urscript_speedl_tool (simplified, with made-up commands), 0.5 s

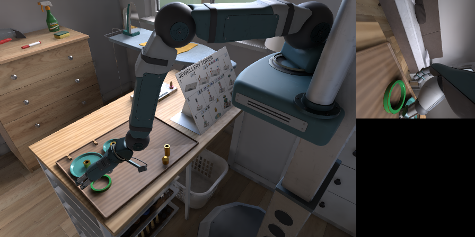R -294 657 513, -45 83 34, -72 -11 -69, 80, tips 15 -1 125, 24 95 125, 6 94 125. Base. Camera 1534, 0 61 79, 100 0 0

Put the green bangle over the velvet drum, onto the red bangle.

speedl(in_tool([0.001, -0.018, -0.006, -0.10, -0.26, -0.19]), a=5)
rq_move(42)
set_thumb([0.000, 0.000, 0.000])
set_index([0.000, 0.000, 0.000])
set_middle([0.000, 0.000, 0.000])
set_base([0.000, 0.000, 0.000])
